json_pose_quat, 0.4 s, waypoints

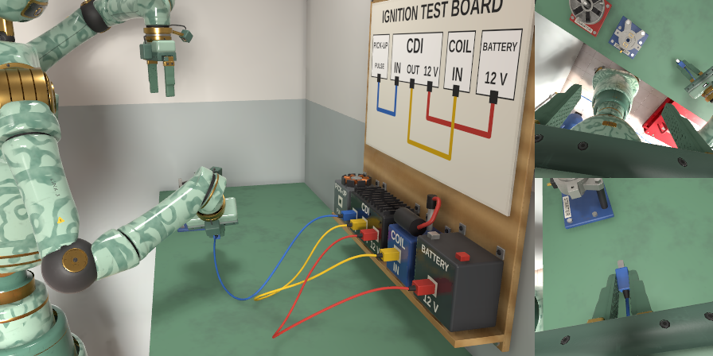R 446 -226 860, 37 60 -71, 90 -44 9, 15. L 412 -2 1176, 0 0 -100, 0 -100 0, 110. Base. Camera -9 -1231 1291, 49 83 -26, 86 -51 -1
{"right": {"position": [0.446, -0.226, 0.860], "rotation": [0.163, -0.775, -0.506, -0.343], "gripper": 0.015}, "left": {"position": [0.412, -0.002, 1.176], "rotation": [0.000, -1.000, 0.000, 0.001], "gripper": 0.110}, "base": [0.000, 0.000, 0.000]}

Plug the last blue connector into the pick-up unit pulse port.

{"right": {"position": [0.488, -0.238, 0.913], "rotation": [-0.036, -0.803, -0.424, -0.418], "gripper": 0.000}, "left": {"position": [0.412, -0.002, 1.177], "rotation": [0.000, -1.000, 0.000, 0.000]}}
